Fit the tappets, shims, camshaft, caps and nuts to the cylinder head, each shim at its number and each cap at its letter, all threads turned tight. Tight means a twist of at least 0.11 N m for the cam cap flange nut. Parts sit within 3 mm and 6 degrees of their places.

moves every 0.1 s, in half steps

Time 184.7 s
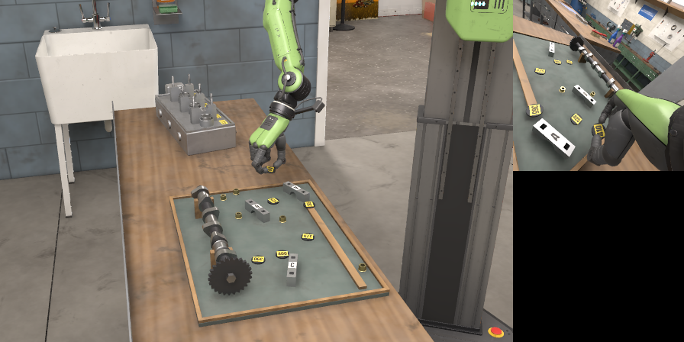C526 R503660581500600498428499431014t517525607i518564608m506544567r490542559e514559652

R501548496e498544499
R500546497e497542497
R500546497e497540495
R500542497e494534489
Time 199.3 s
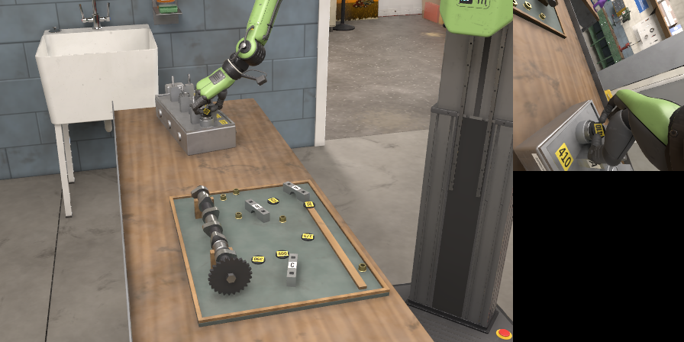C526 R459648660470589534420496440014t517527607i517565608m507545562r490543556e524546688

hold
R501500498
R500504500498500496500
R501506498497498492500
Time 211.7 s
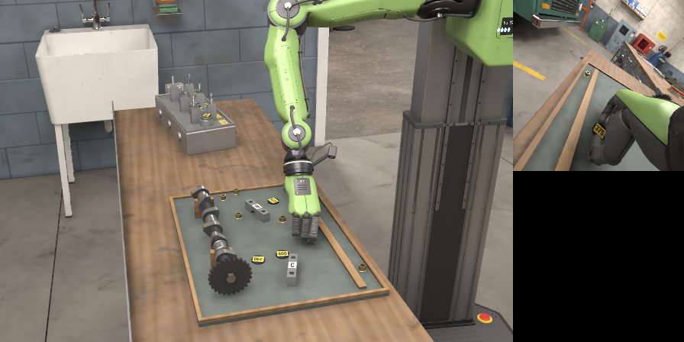C526 R523673527500600500506500400014t517526607i517564608m507544574r490540566e515568596

R499500502t501503498i501497498m500500498r500501498
Rm500500497r500500497
Rt501505498i501494498m500500497
Rt500505498m500500497r500500497
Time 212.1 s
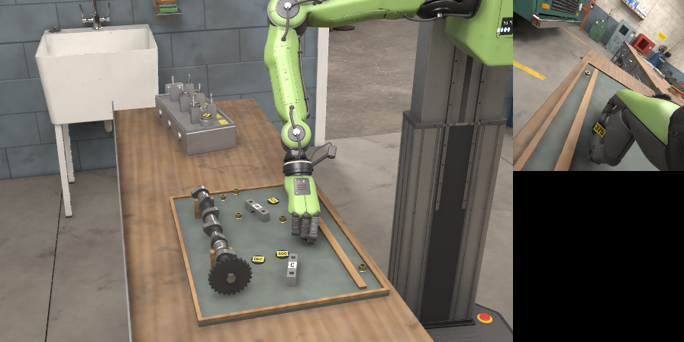C526 R523674528500600500506500400013t518527607i518565608m507544571r490540563e515568596

Rt500506498i501492498m500500497r500500497
Ri501492497m500500497
Rm500500497r500500497
hold
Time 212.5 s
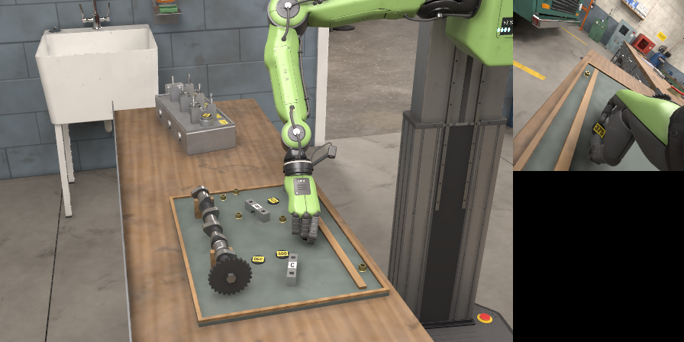C526 R523673527500600500506500400013t518527607i517565608m507544568r490540560e515568596

R500492500m500500497r500501497e500492500
R500478500e500478500
R500462500m500500497r500501498e500462500
R502450501e500450494
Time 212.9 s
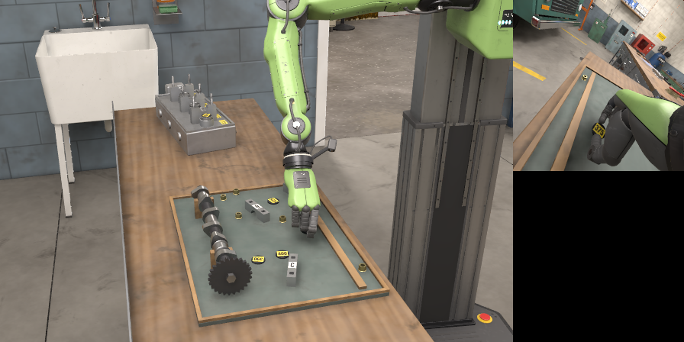C526 R523669527500600500506500400013t518526607i517565608m507544565r490541557e515564596

R502440501e499442486
R500444503t499506497m500501498r500501499e499446489
R500448506e501452496
R500446506e500452497
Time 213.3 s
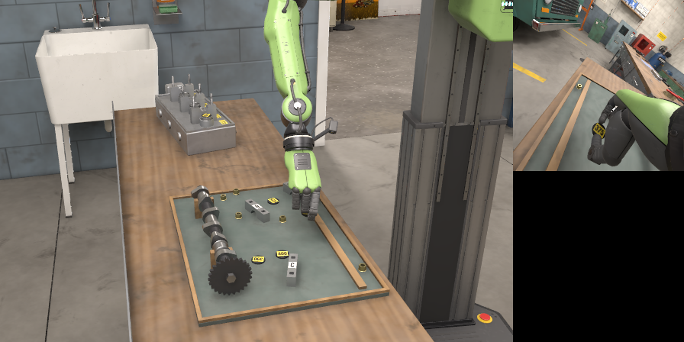C526 R523657527500600501506501400014t517527607i517565608m507545562r490542556e515552595

R500446506e500454497
R500446506e500454497
R500450506e500456500
R500456506e501462508
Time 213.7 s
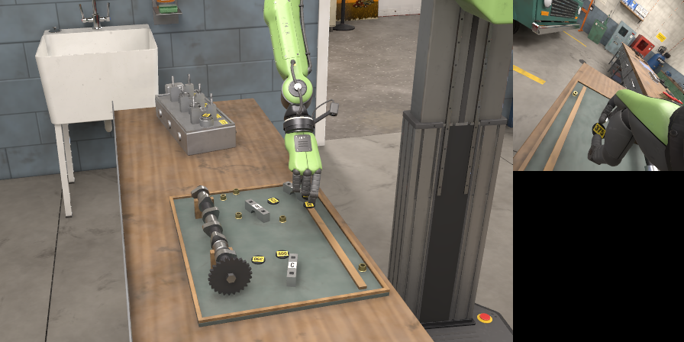C526 R523647527500600501506501400014t517527607i517565608m507545562r490542556e515542595

R500470506e501476511
hold
hold
hold
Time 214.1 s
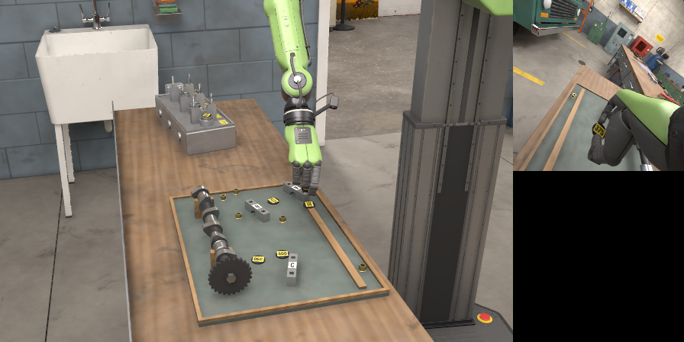C526 R523645528500600500506500400014t517527607i517565608m507545562r490542556e515539597

hold
hold
R500498500
R487498500500504500500
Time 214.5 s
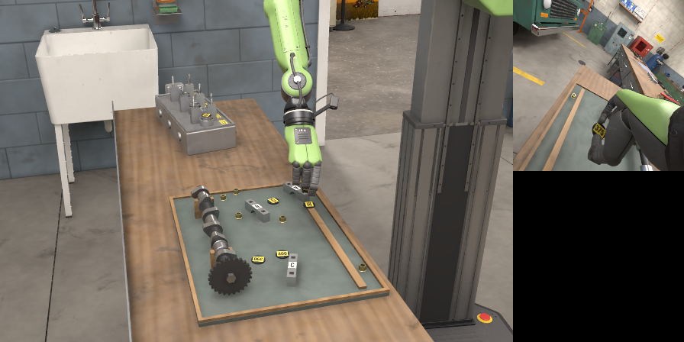C526 R523645528500600500506500400014t517527607i517565608m507545562r490542556e515539596

R462498499503510500500
R433498498504520498500
R405492497503528500500
R384484497503534500500
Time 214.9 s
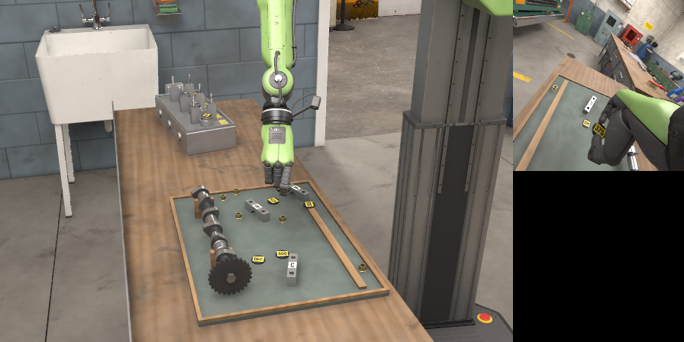C526 R506644527501600502490502401014t517527607i517565608m507545562r490542556e515538594

R374474497502536501500
R373464494500538503500
R385458493499536502500
R403456493497530500500
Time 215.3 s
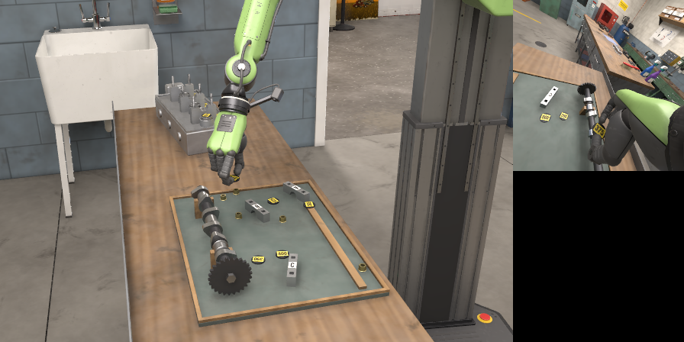C526 R481636526501600501464502407014t517527607i517565608m507545562r490542556e515534589

R429464494496522502500
R457478498497514503500
R483490498
hold
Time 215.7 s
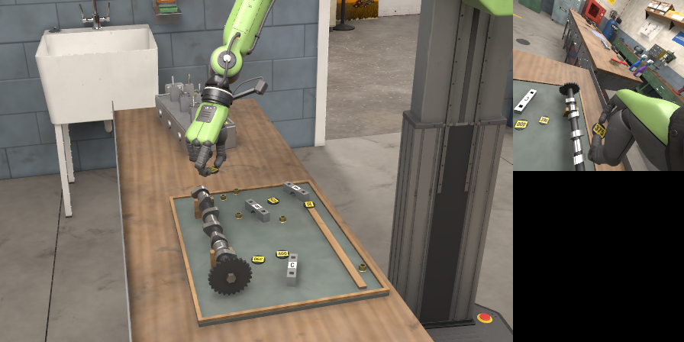C526 R473632525500600500456500410014t517527607i517565608m507545562r490542556e515533587

hold
hold
B499500498
B496500489
B492500476
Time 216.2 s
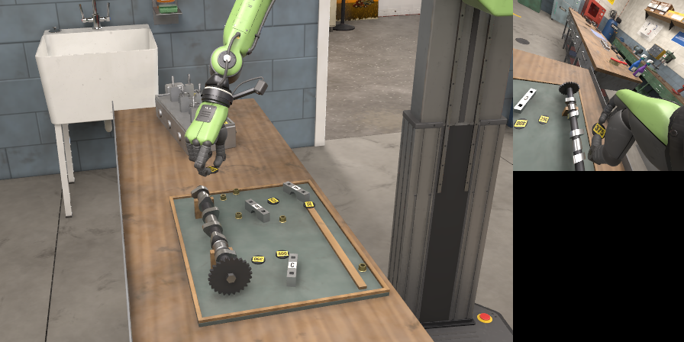C526 R473632526500600500456500410014t517527607i517565608m507545562r490542556e515533589

R498498506 B488500462
B484501449
R498500509 B481501438
B478501431
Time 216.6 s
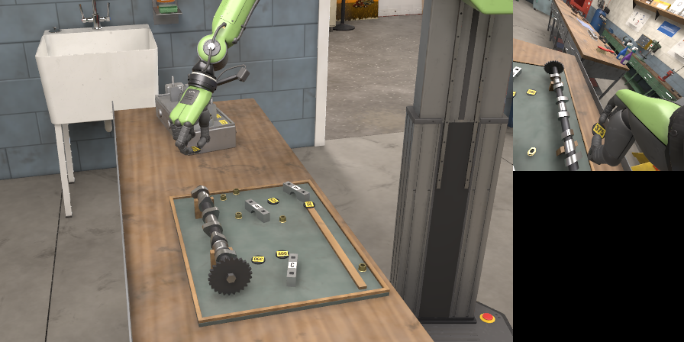C526 R460632558500600500444500417014t517527607i517565608m507545562r490542556e511533613

R500498503 B476502427
B475502423
B475502421
B475502424
